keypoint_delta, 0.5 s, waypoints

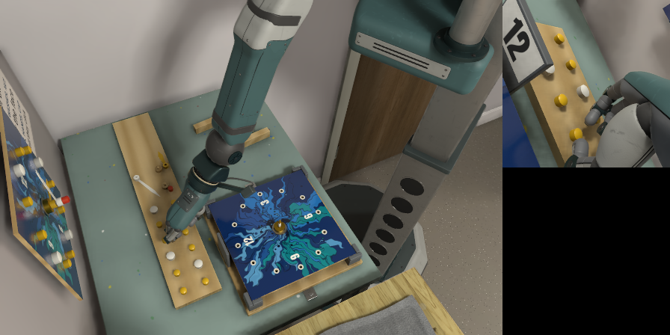R -154 820 438, -18 98 10, -66 -4 -75, 11, tips 18 29 106, 18 65 108, 7 44 74. Base. Camera 840, 0 80 60, 100 1 0

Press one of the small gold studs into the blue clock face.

R500513500496499496502499503t500502500i500496500m500500500 B500500500
